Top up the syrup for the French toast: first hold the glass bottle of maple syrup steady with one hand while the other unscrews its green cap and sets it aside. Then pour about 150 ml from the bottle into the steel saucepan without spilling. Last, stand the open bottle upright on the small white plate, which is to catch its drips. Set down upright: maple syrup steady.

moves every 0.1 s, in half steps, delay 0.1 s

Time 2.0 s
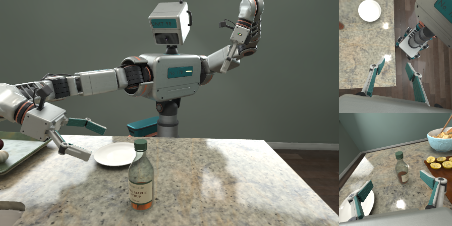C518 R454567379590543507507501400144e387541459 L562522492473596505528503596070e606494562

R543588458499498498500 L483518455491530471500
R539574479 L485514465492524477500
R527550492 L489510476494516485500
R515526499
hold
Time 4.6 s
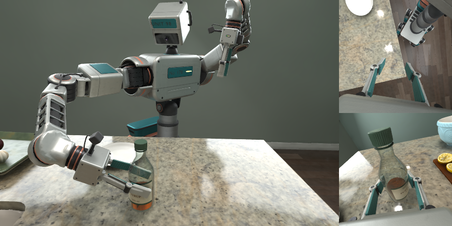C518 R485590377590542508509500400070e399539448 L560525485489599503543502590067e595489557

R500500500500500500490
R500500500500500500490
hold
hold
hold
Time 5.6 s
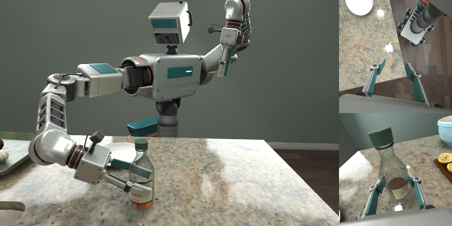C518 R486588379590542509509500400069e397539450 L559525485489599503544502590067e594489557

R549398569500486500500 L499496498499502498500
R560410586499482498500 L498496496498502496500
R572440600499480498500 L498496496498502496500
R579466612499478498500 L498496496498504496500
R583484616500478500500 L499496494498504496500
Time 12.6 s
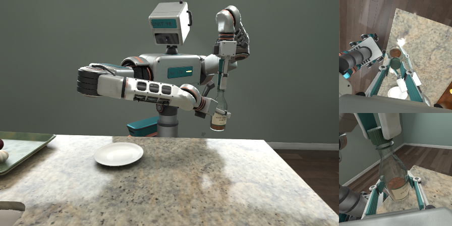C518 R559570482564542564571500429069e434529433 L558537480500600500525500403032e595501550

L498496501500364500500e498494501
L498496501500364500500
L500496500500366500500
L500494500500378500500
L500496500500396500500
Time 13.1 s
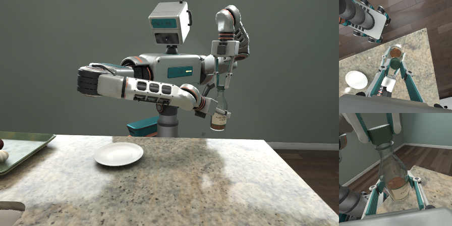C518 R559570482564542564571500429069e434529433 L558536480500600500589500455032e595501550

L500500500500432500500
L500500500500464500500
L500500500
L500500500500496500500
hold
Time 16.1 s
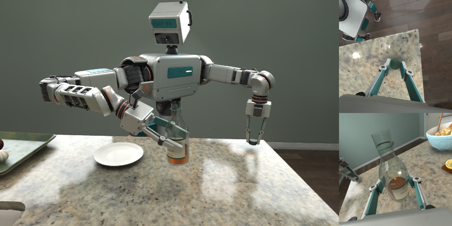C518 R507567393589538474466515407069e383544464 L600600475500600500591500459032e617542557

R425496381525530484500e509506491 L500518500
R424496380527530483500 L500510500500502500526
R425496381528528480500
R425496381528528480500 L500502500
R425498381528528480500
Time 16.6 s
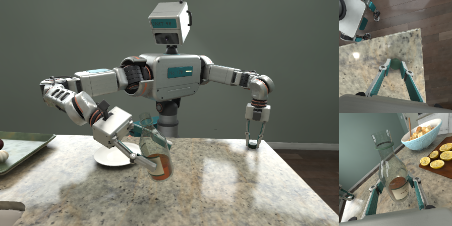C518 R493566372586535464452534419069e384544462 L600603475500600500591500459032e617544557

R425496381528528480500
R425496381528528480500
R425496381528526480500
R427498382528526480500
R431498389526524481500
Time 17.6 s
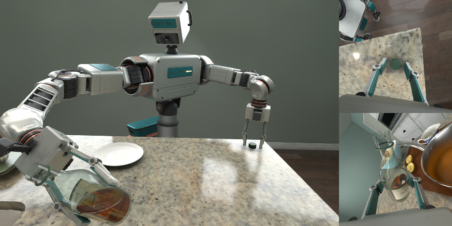C518 R467566330580530448445570455069e402535446 L600603475500600500591500458058e617544557

R499496498502500499500
hold
hold
R501498502
R500498504503502496500 L499490503
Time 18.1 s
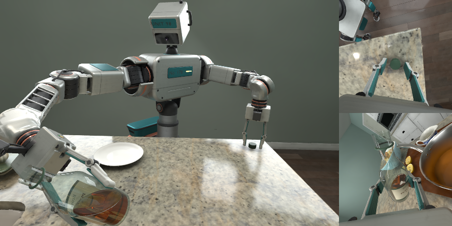C518 R467566329580530448445571456069e403535446 L600603475500600500591500458058e617544557

R498498505505502493500 L501472502
R495496507512500484500 L498444505497500499500e508476507
R493496508517500477500 L496416514492500498500
R493496508524500469500 L492404527481500494500
R496496509527500465500 L486408546470500491500
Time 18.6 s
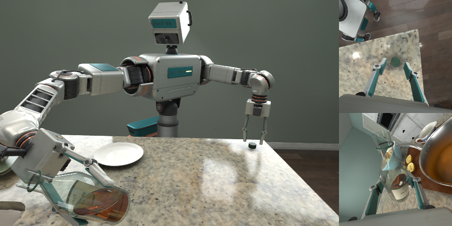C518 R466566330582527450451578461069e403536446 L600594476501600497591498458058e620539560

R496494509530500463500 L485416560462498489500
R495494507530500463500 L482426569458500489500
R495494507531500461500 L481430569458500489500
R497494504531500461500 L480434568458500489500
R499494503531502461500 L481442558463500490500
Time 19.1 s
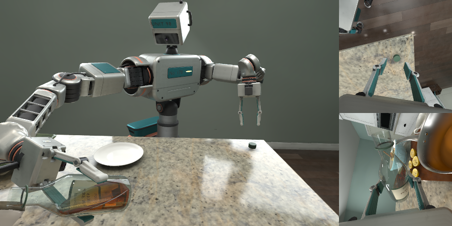C518 R465566332588514455474594479069e406538443 L596578487509595471590480462058e634539577

R500494500529502462500 L486456546471500493500
R497494499530502463500 L490470533482500496500
R497490499528500464500
R496482497527500465500 L498494508497500499500
R494472497525500466500
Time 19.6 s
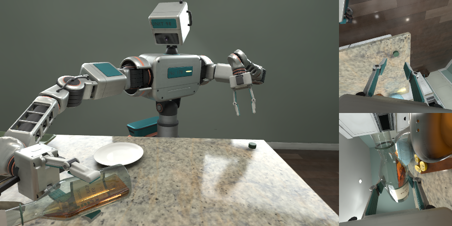C518 R465565331590500456500600500069e409542442 L594571495513588455589469466058e638540585

R493464495526500468500
R492462493525500471500
R491462491523500472500e511498492
R491464491520500473500
R490470494515500478500
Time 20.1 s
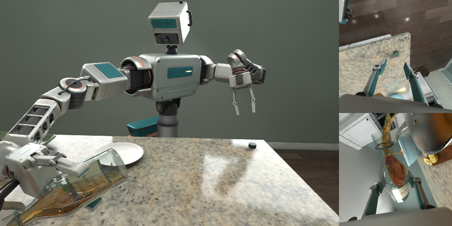C518 R464559330588489455521596517069e411542441 L594571495514588455589469466058e638540585

R494480497
hold
hold
hold
hold
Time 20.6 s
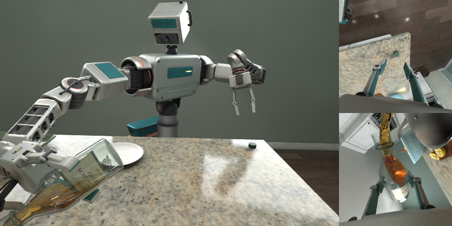C518 R462556329587485454528593523069e412542441 L594571495514588455589469466058e638540585

hold
hold
hold
hold
hold
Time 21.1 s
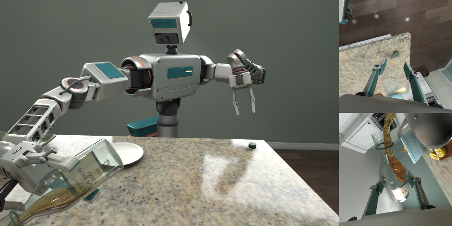C518 R463556329587485454528593523069e412542441 L594571495514588455589469466058e638540585

hold
hold
hold
hold
hold
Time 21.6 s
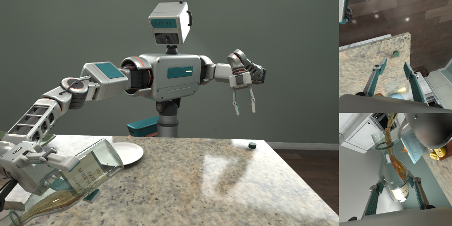C518 R463556329587485454528593523069e412542441 L594571495514588455589469466058e638540585

hold
hold
hold
hold
hold
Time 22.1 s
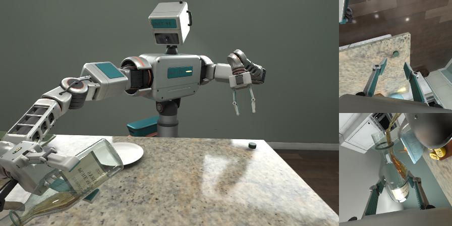C518 R463556329587485454528593522069e412542441 L594571495514588455589469466058e638540585

hold
hold
hold
R503502501498500501500
R505510504493500508500
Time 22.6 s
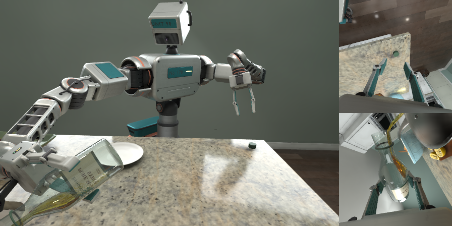C518 R462556329587485454528593522069e412542441 L594571495514588455589469466058e638540585

R508520507486500517500
R512532509478500528500
R512540509473500535500
R512542509469500539500
R508536507467500540500
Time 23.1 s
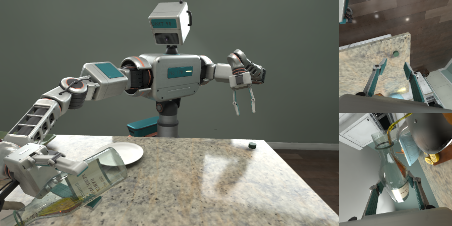C518 R464561331589493455514598511069e411542441 L594571495514588455589469466058e638540585

R506524506467500540500
R503512505467500540500
R501504502468500542500
R500502500468500542500
R500500500466500543500
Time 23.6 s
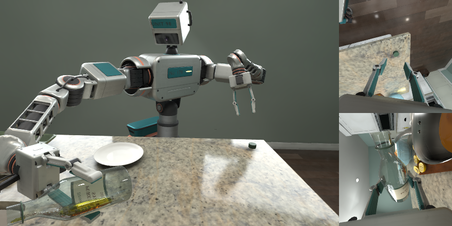C518 R465566332589507455488599490069e408540443 L594571495514588455589469466058e638540585

R500500500465500541500
R498498501465500541500
R498498501467498540500
R498500501467500540500
R500498500472500536500
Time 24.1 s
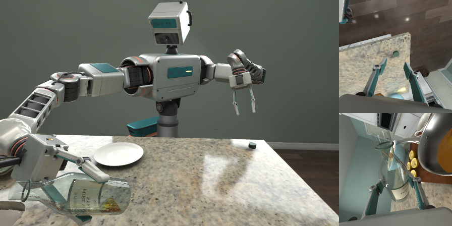C518 R465566331584523452458584466069e402537446 L594571495514588455589469466058e638540585

R498498501477500528500
R498496501484500517500
hold
hold
R500498500
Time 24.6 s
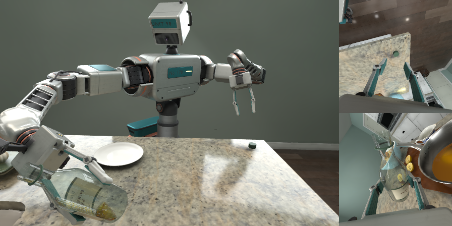C518 R465566331580529448445571456069e399537448 L594571495514588455589469466058e638540585

hold
hold
hold
hold
hold
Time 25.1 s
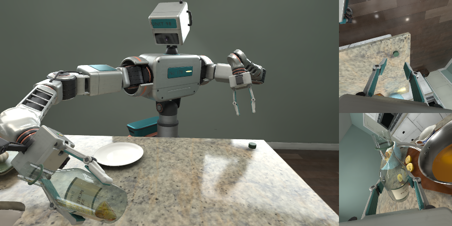C518 R465566331580529448445571456069e399537448 L594571495514588455589469466058e638540585

hold
hold
hold
hold
hold
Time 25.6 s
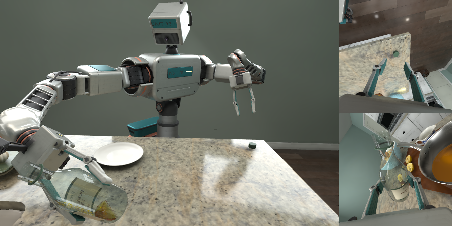C518 R465566331580529448445571456069e399537448 L594571495514588455589469466058e638540585

hold
hold
hold
hold
hold
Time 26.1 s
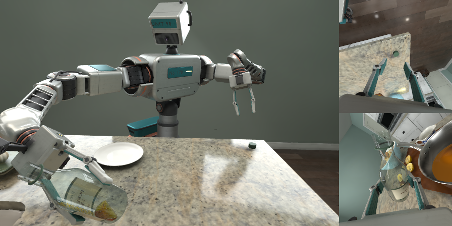C518 R465566331580529448445571456069e399537448 L594571495514588455589469466058e638540585

hold
hold
hold
hold
hold
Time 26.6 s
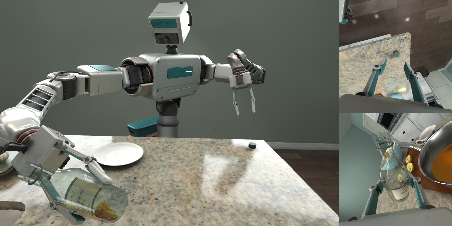C518 R465566331580529448445571456069e399537448 L594571495514588455589469466058e638540585

hold
hold
R499500519496496505500
R497502540490492510500
R492502570481486515500
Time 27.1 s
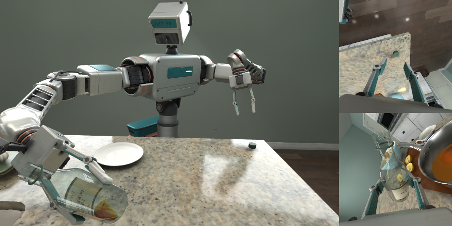C518 R465566332580530448445571455069e399537449 L594571495514588455589469466058e638540585

R490500596474480519500
R488502613470474521500
R487502623468472524500e426542583
R487504627468472524500
R487504627466472525500
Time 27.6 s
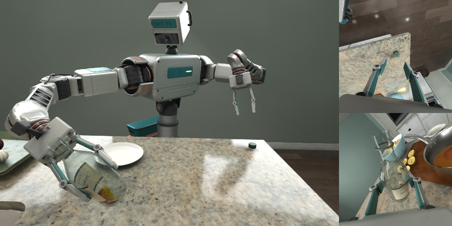C518 R463567349582532453443554438069e385542461 L594571495513588455589469466058e638540585

R488504629468470524500
R488506629468470524500
R487506632468468524500
R486508635468466522500e459524588
R486510639470464521500e466526584
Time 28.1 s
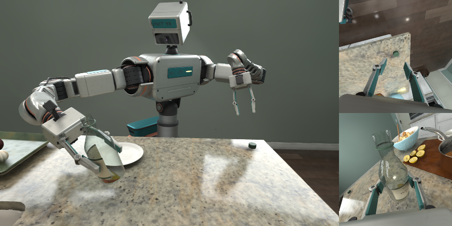C518 R460568378585537461451525416069e371549483 L594571495513588455589469466058e638540585

R487514641473462517500
R486518644476458515500
R486520644482454512500
R486524642486452508500
R486526639489450506500e489510551
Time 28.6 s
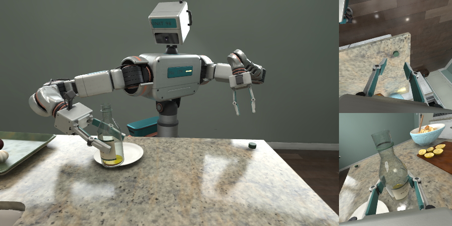C518 R457571406588541477474504404069e366553499 L594571495513588455589469466058e637540585

R487528636495448503500
R487530632498446501500
R487530627500448500500
R488532620502450499500
R489534601502458499500
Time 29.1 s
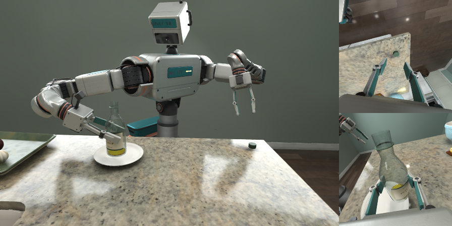C518 R455577430591542503504499400069e364554506 L594571495513588455589469466058e638540585

R491540580503466501500e498496505
R494546548
R497548524
R498540508
R499530503500498500500
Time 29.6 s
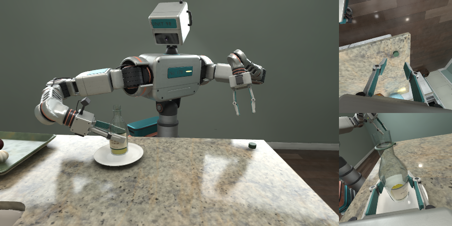C518 R453586445588542523525500403069e364553508 L594571495514588455589469466058e638540585

hold
R500508500 L500500500
hold
hold
R500500500
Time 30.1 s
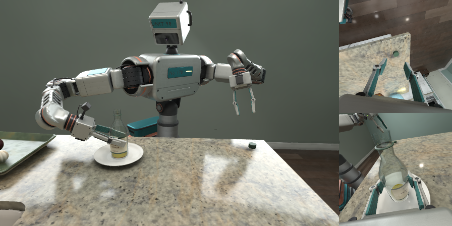C518 R453589445588542523526500403069e364553507 L594571495514588455589469466058e637540585

hold
hold
hold
R500500500500500500540
R500500500500500500540
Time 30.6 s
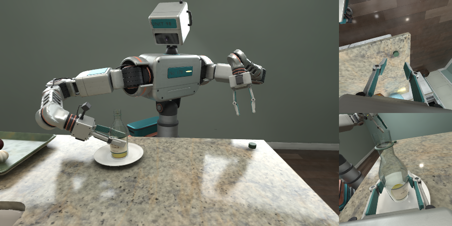C518 R453589445588542523526500403069e364553507 L594571495514588455589469466058e637540585

R500500500500500500540
R500500500500500500540
R500500500500500500537
hold
hold
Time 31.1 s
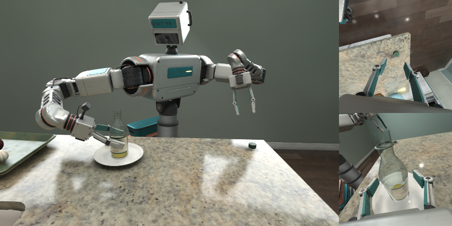C518 R453589445588542523526500403117e364553507 L594571495514588455589469466058e637540585

hold
hold
R486494496
R468488492
R442474486
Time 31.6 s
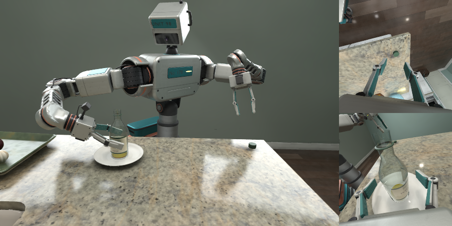C518 R453589445588542523526500403125e364553507 L594571495514588455589469466058e637540585

R419462480
R404444474
R400430474e496466497
R411416478
R426406481
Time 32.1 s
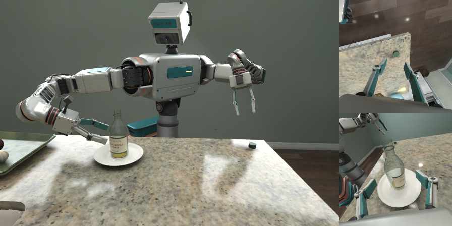C518 R435579440588542523525500403125e363546508 L594571495514588455589469466058e638540585

R445412486
R462426489
R478452494
hold
hold
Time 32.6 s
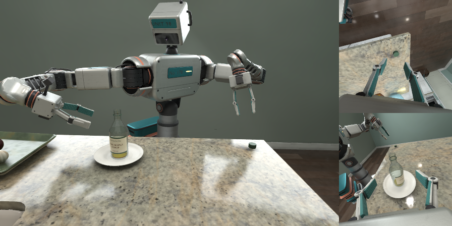C518 R426565438588543523525500403124e363541507 L594571495514588455589469466058e637540585

hold
hold
R500500500
hold
hold
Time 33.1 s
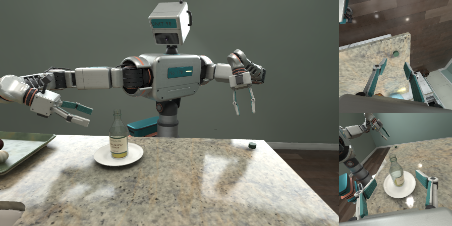C518 R426563437588542523526500403124e363540506 L594571495514588455589469466058e637540585

hold
hold
hold
hold
hold
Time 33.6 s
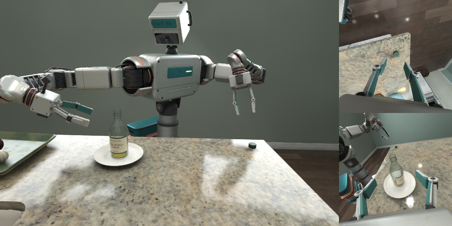C518 R426563437588542523526500403124e363540506 L594571495514588455589469466058e637540585

hold
hold
hold
hold
hold
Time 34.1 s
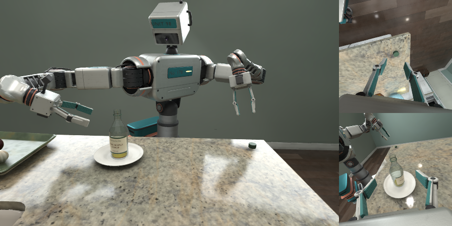C518 R426563437588542523526500403124e363540506 L594571495514588455589469466058e637540585

done
